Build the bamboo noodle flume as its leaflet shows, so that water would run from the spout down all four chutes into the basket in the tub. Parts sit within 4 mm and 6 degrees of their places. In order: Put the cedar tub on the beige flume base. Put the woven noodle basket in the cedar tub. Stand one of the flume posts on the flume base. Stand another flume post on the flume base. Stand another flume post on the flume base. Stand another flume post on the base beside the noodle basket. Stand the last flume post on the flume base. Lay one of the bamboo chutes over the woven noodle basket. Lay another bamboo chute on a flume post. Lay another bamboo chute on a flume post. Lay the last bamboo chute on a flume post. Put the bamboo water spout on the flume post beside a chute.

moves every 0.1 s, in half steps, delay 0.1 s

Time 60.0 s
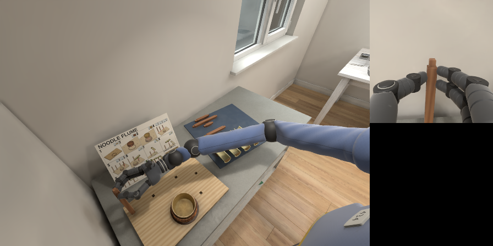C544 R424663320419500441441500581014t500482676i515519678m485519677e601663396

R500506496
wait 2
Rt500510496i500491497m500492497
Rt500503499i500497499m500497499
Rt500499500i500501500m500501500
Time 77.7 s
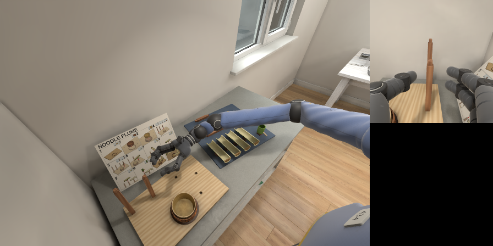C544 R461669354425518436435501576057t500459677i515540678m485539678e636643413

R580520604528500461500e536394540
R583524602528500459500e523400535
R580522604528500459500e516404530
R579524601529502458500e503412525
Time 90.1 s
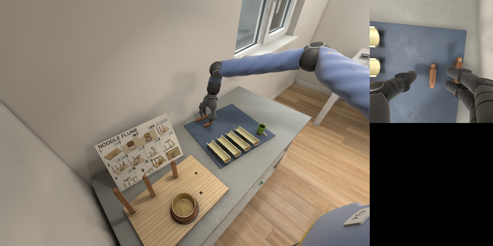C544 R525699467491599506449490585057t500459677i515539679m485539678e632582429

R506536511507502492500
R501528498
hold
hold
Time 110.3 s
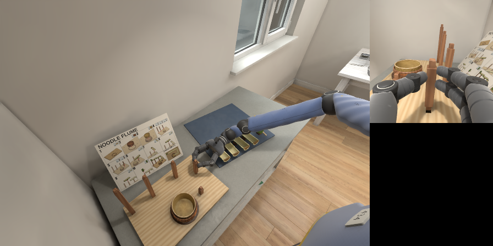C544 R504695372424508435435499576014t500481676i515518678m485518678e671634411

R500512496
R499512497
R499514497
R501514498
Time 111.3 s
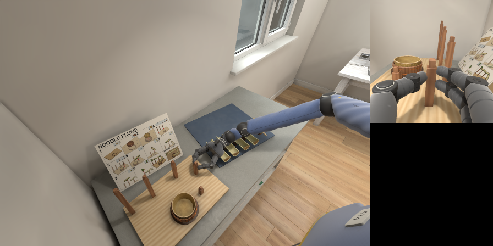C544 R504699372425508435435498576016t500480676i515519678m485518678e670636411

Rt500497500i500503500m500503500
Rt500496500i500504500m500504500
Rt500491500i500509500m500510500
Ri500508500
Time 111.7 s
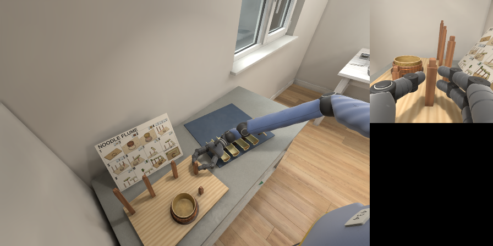C544 R504700372425508435435499576024t500476676i515523678m485522678e670636411

R499498497
hold
Ri500501500
hold
R503496499
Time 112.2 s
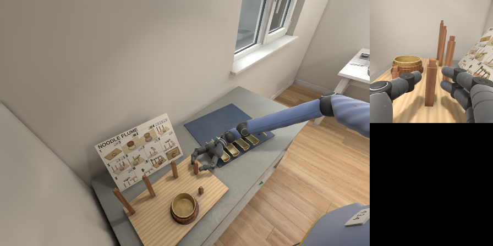C544 R504700372425508435435499576038t500469676i515530678m485530678e670636411

R510486506
R520474514
R529460524
R539454532504500500500e538454506
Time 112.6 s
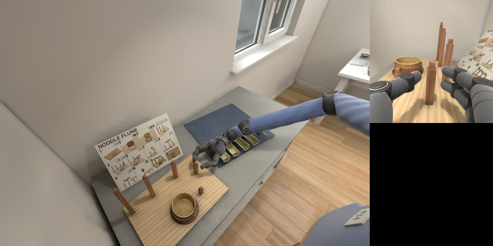C544 R507696374424508435435499576038t500469676i515530678m485530678e673634411

R555462547519498501500
R568476556534494500500
R577486566547490501500
R583490573554488499500
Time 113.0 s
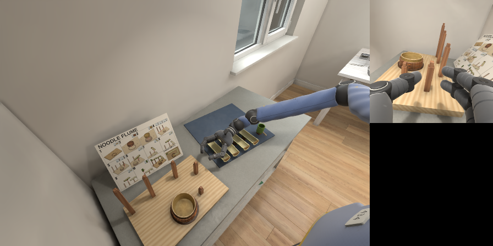C544 R520690385426519436433486573038t500469676i515530678m485530678e682622412

R587492574556484498500e538406508
R587494574557480496500
R585494575558478494500
R585494575556474494500
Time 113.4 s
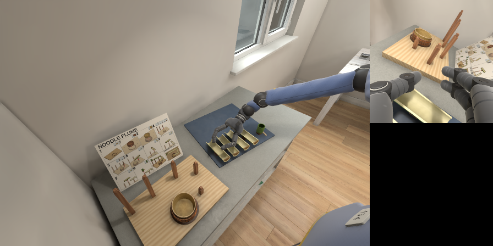C544 R541690403434548443425457551038t500469676i515530678m485530678e694600413

R587494574554472493500
R587494574552470492500e513446501
R585496573551466490500e504450501
R583496573550464487500e498458506
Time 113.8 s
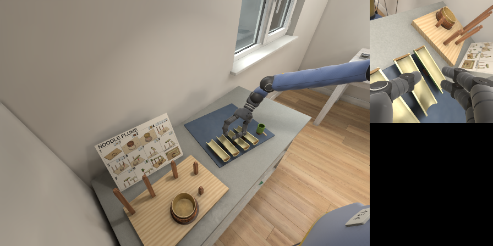C544 R557690418445568452418447521038t500469676i515530678m485530678e698591412

R583496573546464486500e495462507
R585496573544462485500e494464504
R582496570543460482500
R578504564539462483500
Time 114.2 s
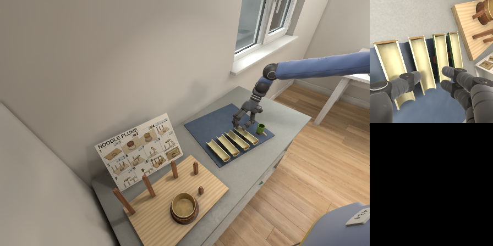C544 R576691434462585465413454482038t500469676i515530678m485530678e700582411

R563514554532468484500
R548528538523474485500
R524536516512484490500
R506536502
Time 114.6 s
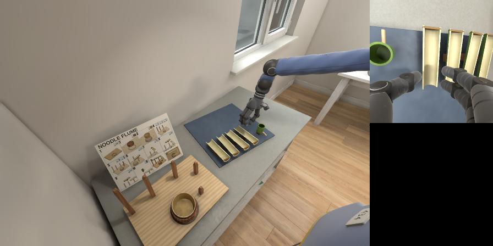C544 R589695444476594476417468455038t500469676i515530678m485530678e699580412

R500522496
hold
hold
R498510495t500503500i500496500m500495500e492502505
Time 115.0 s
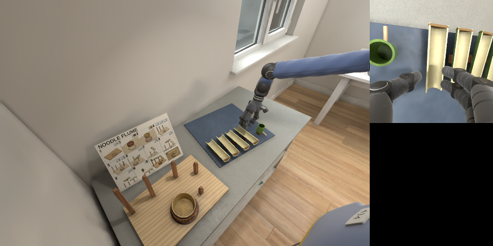C544 R589700444478595477417469454038t500469676i515530678m485530678e697581413

R496526494502500501500t500504500i500495500e491504507
R496534494t500504500i500495500m500494500
R496534494t500504500i500495500m500494500
R498532493t500504500i500495500m500494500
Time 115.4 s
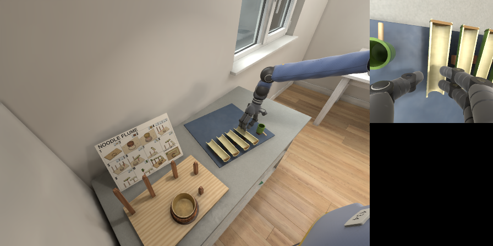C544 R588705444478595477417469454029t500473676i515525678m485524678e696582413

R500530494t500504500i500495500m500494500
R500524494t500504500i500495500m500494500
R500516496t500504501i500495500m500494500
R499508497t500504501i500495500m500494500
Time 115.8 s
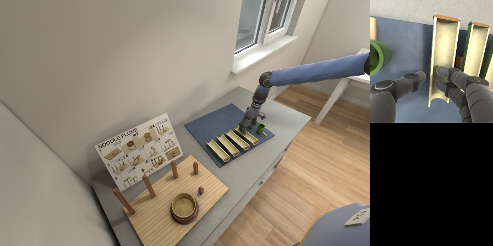C544 R588712443477595477417469454017t500478676i515519678m485517678e695584414

Rt500505500i500495500m500494500
Rt500506500i500495500m500494500
Rt500506500i500495500m500500499
Rt500505500i500495500m500501499
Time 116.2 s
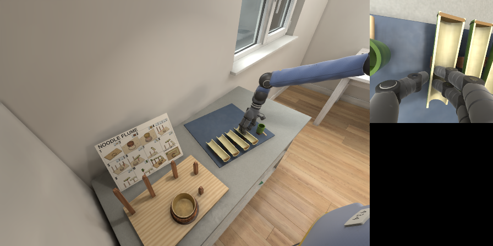C544 R588713443477595477417469454005t500484677i515513678m485512679e694585414

Rt500506500i500500499
Rt500503498i500497498m500496499
Rt500504498i500495498m500495499
Rt500504498i500494499m500494499
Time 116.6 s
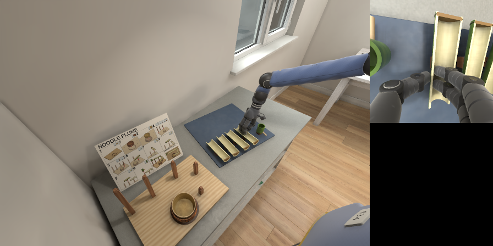C544 R588713443477595477417469454002t500488677i515513678m485512678e694585414

R501494496
R501486496
R501476498t500505498
R499468497i500496498
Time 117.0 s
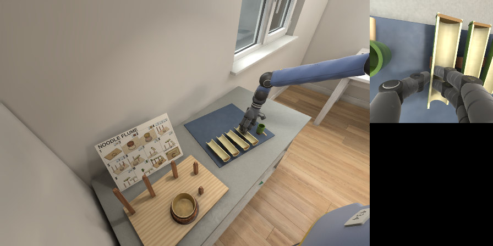C544 R588711443477595477417469454001t500488677i515511678m485510678e695584414

R499464497t500507497i500495498m500495498
R499466497
R499474497t500508497i500494498m500493498
R499484497
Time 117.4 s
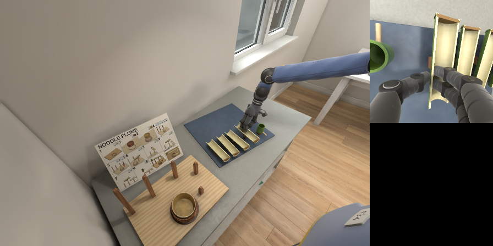C544 R588705443477595478417469454000t500488676i515511678m485510678e697583413

Rt500509496i500492497m500492497
Rt500510495m500491496
hold
R499494497t500512495i500491496m500490496
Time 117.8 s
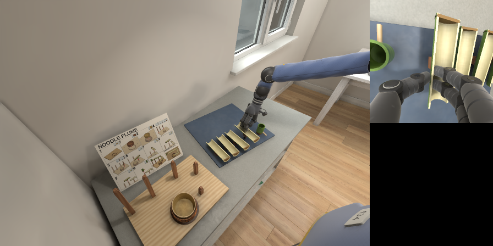C544 R588704443477595477417469454000t500488676i515511678m485509678e697582413

R496480494500498500500
R490466488501494498500t500513495i500490496e492486505
R474460468503486497500t500514494i500489496m500489495e479482511
R455460449505476498500e468486516
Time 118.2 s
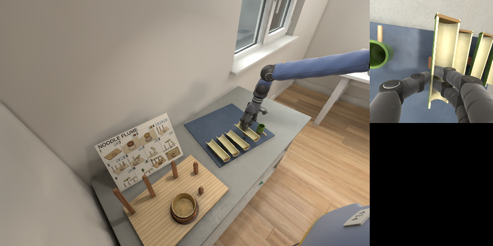C544 R587700441479595477418470451000t500489676i515510678m485510678e696581413

R437458429506466496500t500515493i500488495m500487494e447480527
R427462416506458496500e430482531
R417458408506452496500e414482533
R415462403504452495500e401480535
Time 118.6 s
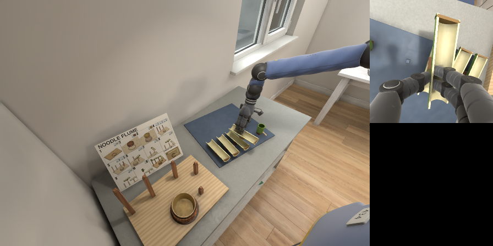C544 R573692427487596477433474430000t500489676i515510678m485509678e687577418

R416466401502452494500e391480533
R415464403502450494500e381472531
R414468401500450494500
R412472400498450495500
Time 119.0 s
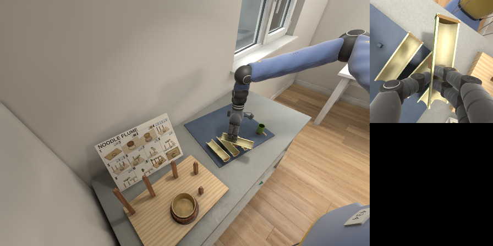C544 R556685406499597478462479410000t500489676i515510678m485509678e664572425

R413478398496450494500e358484514
R413478398496452494500e352480505
R413480398495452496500e348482495
R413482398493452495500e346486488
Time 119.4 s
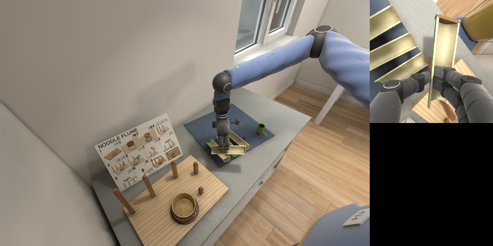C544 R535680383512597477500477403000t500489676i515510678m485509678e624566428

R412488400491452495500e343490479
R413492398489452496500
R415494399489452496500
R414496401489454496500e350496451
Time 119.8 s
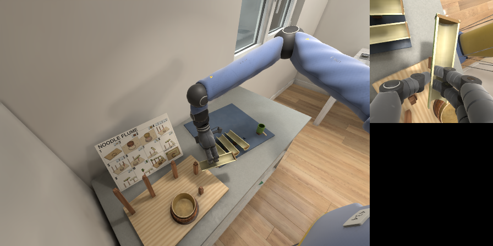C544 R519679365523595477529471409000t500489676i515510678m485509678e599564424

R419504405489458496500e356468440
R428508414486462497500e369464433
R441518430488468498500e393470438
R454530446492476499500e410470440
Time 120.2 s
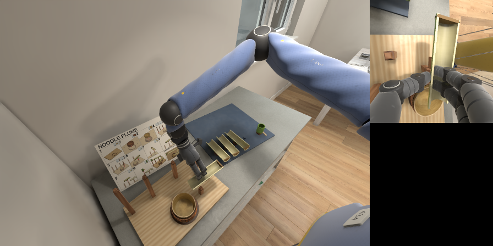C544 R502681346533592477554462425000t500489676i515510678m485509678e567559411

R474534468496486500500e435470452
R490534488e470490478
R501522498499500502500
hold
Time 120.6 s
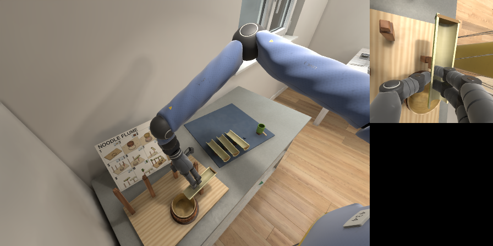C544 R498688340536591478560459431000t500489676i515510678m485509678e552554401

hold
hold
R496506499503500499500
R497514501503500497500
